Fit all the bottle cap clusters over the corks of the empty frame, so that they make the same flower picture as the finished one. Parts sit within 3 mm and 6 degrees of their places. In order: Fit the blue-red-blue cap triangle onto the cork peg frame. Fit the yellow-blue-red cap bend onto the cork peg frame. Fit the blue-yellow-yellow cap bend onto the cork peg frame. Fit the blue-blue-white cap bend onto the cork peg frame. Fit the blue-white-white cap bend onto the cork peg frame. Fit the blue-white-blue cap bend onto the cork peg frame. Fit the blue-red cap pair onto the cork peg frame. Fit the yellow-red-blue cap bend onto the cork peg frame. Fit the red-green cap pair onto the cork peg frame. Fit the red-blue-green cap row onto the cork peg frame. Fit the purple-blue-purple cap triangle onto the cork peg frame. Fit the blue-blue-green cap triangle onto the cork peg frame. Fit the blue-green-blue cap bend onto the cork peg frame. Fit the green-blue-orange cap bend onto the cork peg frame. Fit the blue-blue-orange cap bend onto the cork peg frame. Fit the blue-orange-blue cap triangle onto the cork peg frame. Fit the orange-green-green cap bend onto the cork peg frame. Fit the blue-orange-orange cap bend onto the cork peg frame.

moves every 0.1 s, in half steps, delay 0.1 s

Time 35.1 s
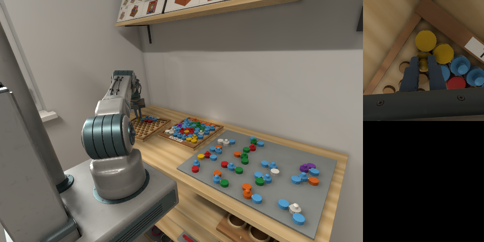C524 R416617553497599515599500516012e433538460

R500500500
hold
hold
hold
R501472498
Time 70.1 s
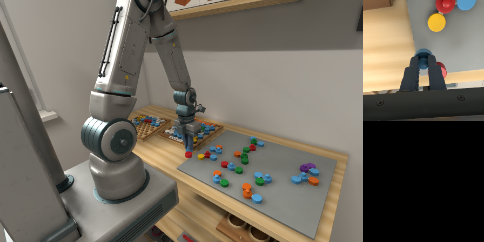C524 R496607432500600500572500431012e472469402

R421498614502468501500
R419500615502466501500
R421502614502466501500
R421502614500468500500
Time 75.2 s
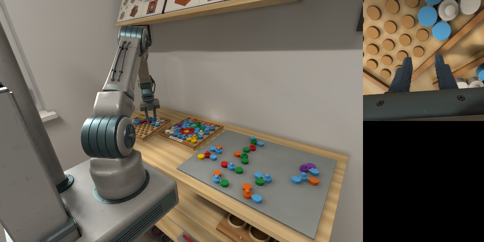C524 R448609511500600501596499529032e456496442

R593500398498506499500
R593500398498506499500
R593498398
R595498399499504502500
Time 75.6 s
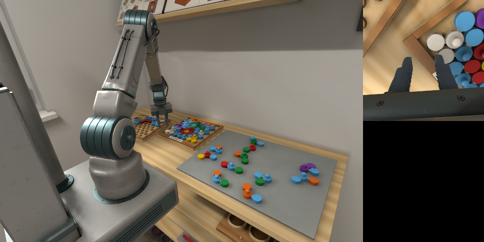C524 R467610490500600501597499526032e466486431

R592498399500504500500
R592500399498506499500
R592500399498506499500
R593500401
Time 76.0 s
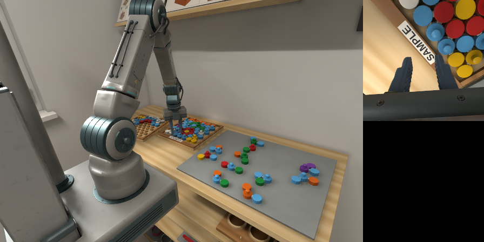C524 R486609470500600500597500523032e476480419

R595500399500504500500
R593500401500504500500
R588504404500504500500
R580510413500504500500
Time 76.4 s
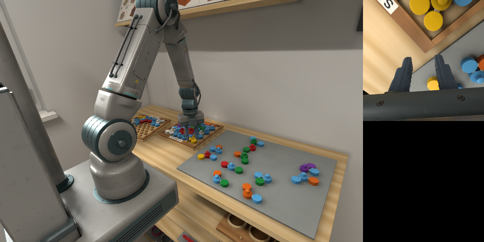C524 R505609450500600500598500520032e485477407

R560522436
R538530459
R517526480498502499500
hold
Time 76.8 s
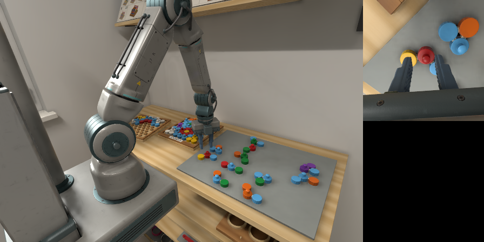C524 R518613436500600500598500518032e493478400

hold
hold
hold
R499516502
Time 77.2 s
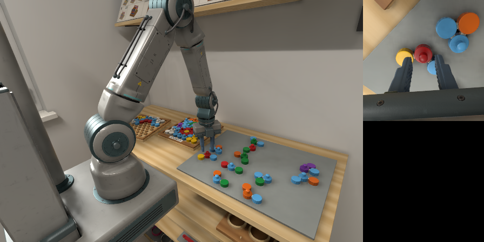C524 R519615435500600500599500517032e494479401

R500532500
R500530500
R502514501500500500468
R500504500
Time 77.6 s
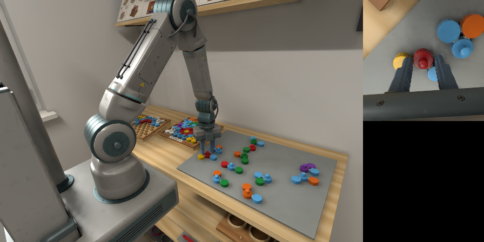C524 R519619435500600500598500517031e496482404

hold
R500504500
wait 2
R499474502
R492446509500502500500
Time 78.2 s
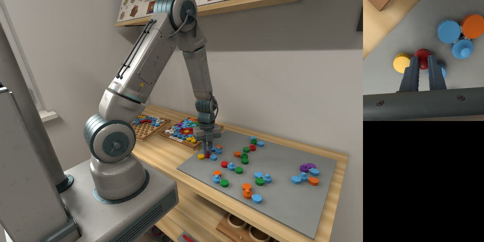C524 R519620435500600500598500517012e496482404

R467432538500510500500
R440444570500516500500
R421466595500522500500
R414482603500524500500
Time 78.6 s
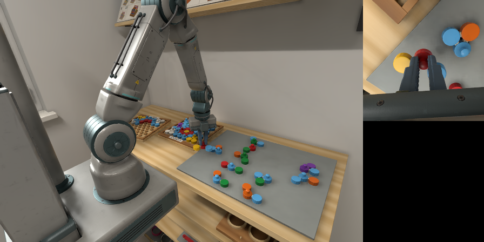C524 R513609442500600500599500511012e487476403

R413494604499528502500
R413498607499528502500
R412502606500528500500
R412500606502528501500
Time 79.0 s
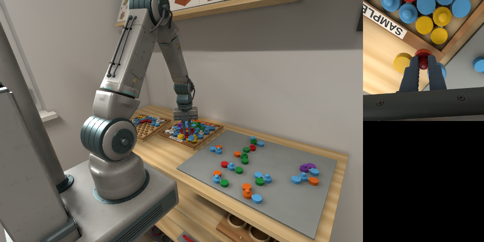C524 R495606463500600499600500493012e477477415

R412502606502528501500
R413500607500528500500
R412500606500526500500
R412500606500528500500
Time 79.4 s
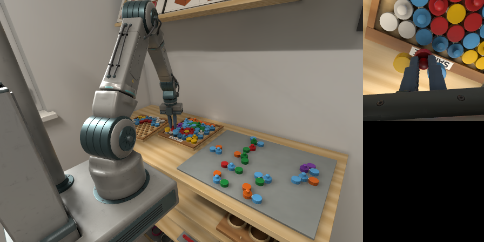C524 R477606485500600499597500474012e466483427

R413502604500528500500
R413502607500528500500
R412500606503528500500
R414500606503526500500
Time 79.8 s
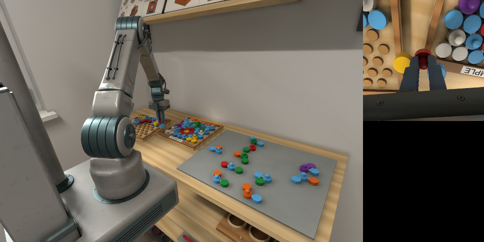C524 R459606506500600499590500456012e455492439

R417504603500524500500
R423510595500522500500
R444516571500516500500
R466518542503510500500
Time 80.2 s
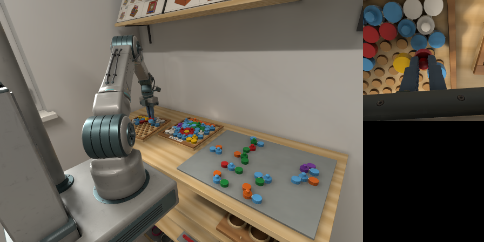C524 R442607526500600499581499441012e444507450

R487512518
R495504506
hold
hold
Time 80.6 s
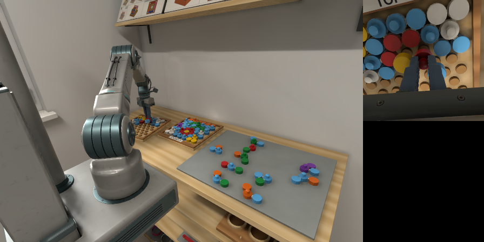C524 R437610532500600500578500437012e441513453

hold
R503514500
R503528500
R503536500
R500528500
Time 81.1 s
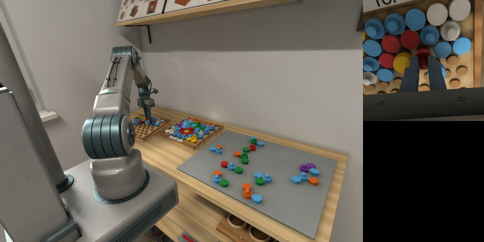C524 R437612532500600500578500438012e441514454

R500522500
R500516500
hold
hold
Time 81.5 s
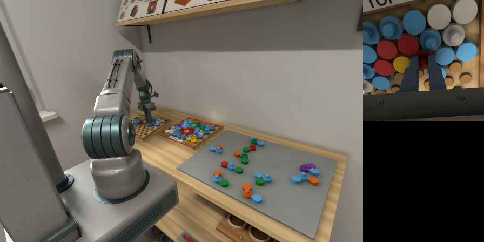C524 R437617532500600500578500438012e441517455

hold
R500500500500500500510
R500500500500500500508
hold
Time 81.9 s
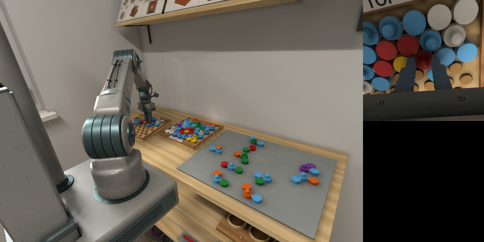C524 R437617532500600500578500438022e441517455

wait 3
R501472498
R507448495
R531450479
R559476459499500502511
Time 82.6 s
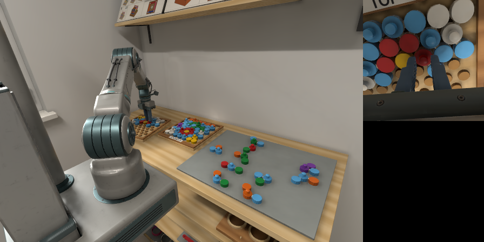C524 R438613532500600500578500438020e441514454

R589494439499502502500
R605496430500502500500
R612498422
R613498421
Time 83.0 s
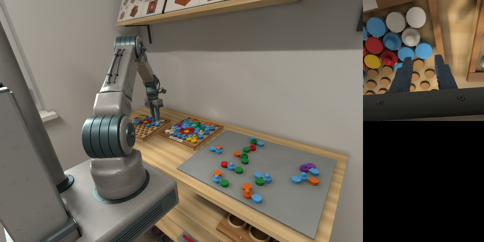C524 R453610521500600500578500437031e450503448

R615500422500502500500
R613498423
R613500423
R613498423498502499500
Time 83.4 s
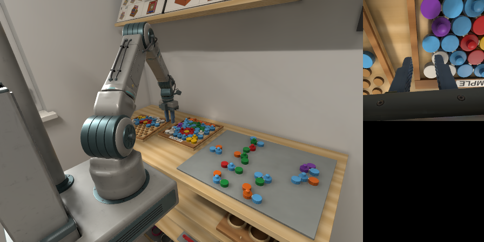C524 R476610506500600501577500436031e462495440

R615500422
R612500422
R612500422500502500500
R613498423
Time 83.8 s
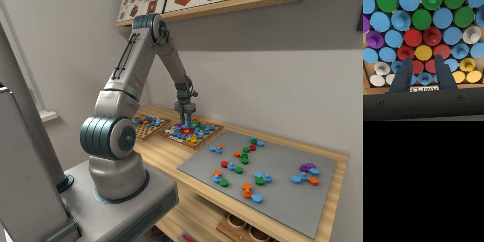C524 R499610491500600500576500435031e474490432

R613500423500502500500
R613500423
R613500423500502500500
R613500423
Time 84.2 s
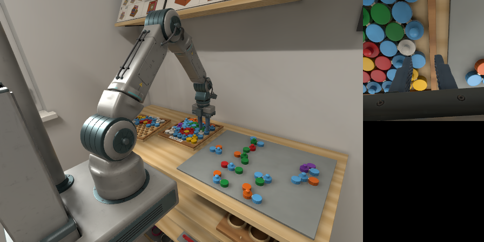C524 R522610475500600500576500434031e487489424

R613500423500502500500
R613500423500502500500
R616500423
R613502423498502499500
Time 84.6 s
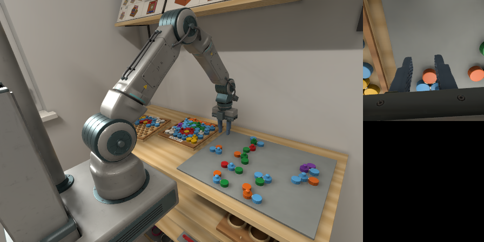C524 R545609460500600500575500434031e499491415

R603506430
R588512441500502500500
R562522458
R538528474
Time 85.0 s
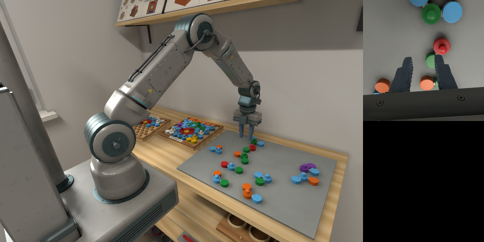C524 R566611446500600500574500433031e510497408

R516520490
hold
hold
hold
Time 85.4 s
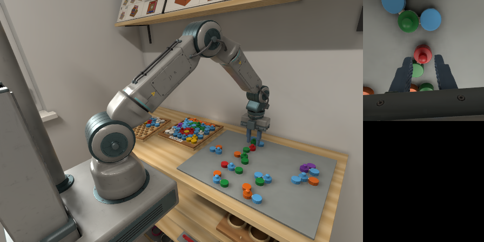C524 R571615442499600500574500433031e514501407

hold
hold
R500518500
R499532502
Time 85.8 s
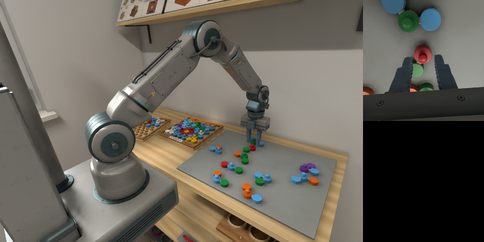C524 R571614443500600500574500433031e514500407

R499530502
R500514500501500498468
R498504499
R498504499500500500500
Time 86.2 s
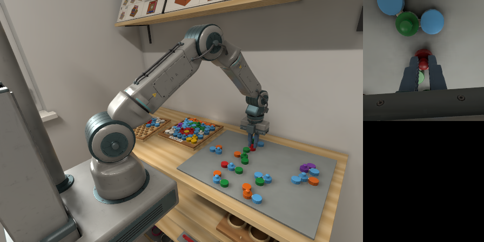C524 R571619443500600500574500433013e515503408

R500504500
hold
hold
R499474502
R490448505500498500500
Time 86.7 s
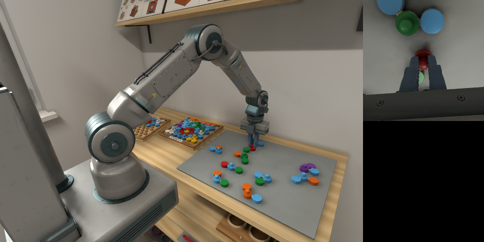C524 R571619443500600500574500433012e515503408

R465434523500492500500
R434446540500484500500
R408464558500478500500
R393480566500474500500
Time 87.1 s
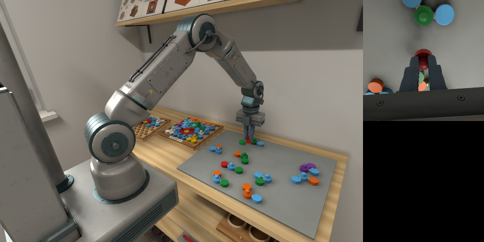C524 R565609447500600500577500436012e509495408

R385494570500472500500
R383498571499472502500
R385500570499472502500
R385500570500472500500
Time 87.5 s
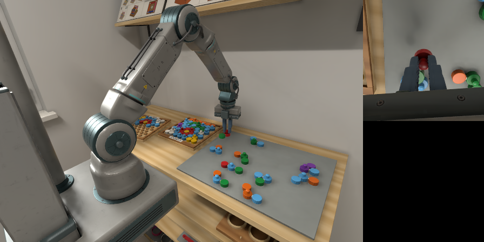C524 R542606460500600500588500452012e498489413

R385500570500472500500
R386500571500472500500
R386500571502472501500
R386500571502472501500
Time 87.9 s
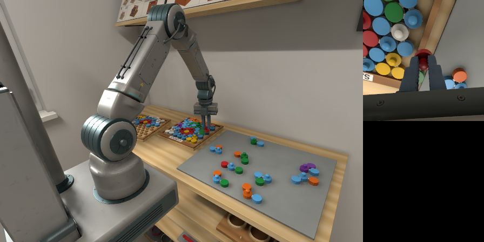C524 R519606474500600500595499470012e487487420

R385498570500472500500
R383498571500472500500
R385500570500472500500
R386500571502474501500
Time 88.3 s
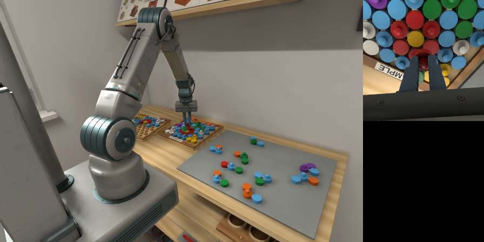C524 R496606488500600500599499489012e477487427

R386500571502472501500
R386500571500472500500
R385502570500472500500
R386500571500472500500
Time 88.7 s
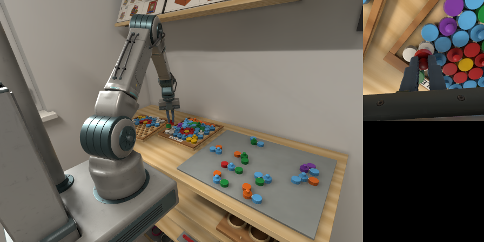C524 R473606502500600500600500509012e468491435

R388500569500472500500
R386500571502474501500
R386500571502474501500
R388500569502472501500
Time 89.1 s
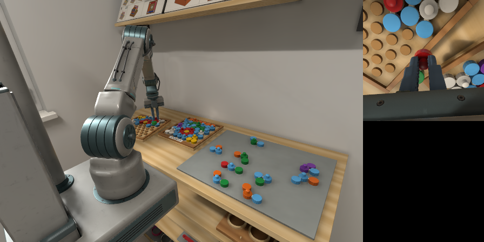C524 R449606516500600500596500528012e457499444

R396504563500474500500
R411510555500478500500
R439516540502486501500
R464518524502492501500
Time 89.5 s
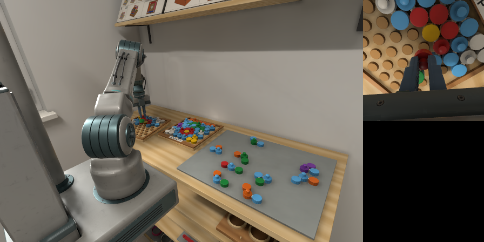C524 R428607529500600499590500544012e446511452

R487512510
hold
hold
hold
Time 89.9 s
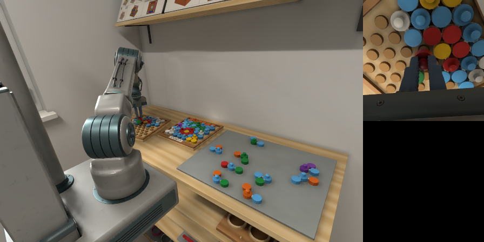C524 R423610532500600500588500547012e444516454

hold
R500514500500498500500
R500528500
R500534500
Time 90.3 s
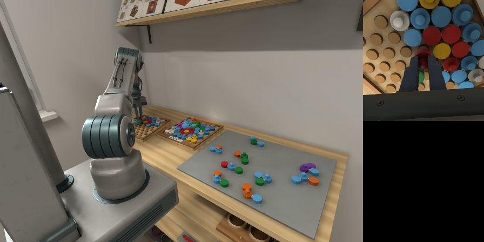C524 R423610532500600500588500548012e444516455

R501530498
R501522498
R500516500
R500508500
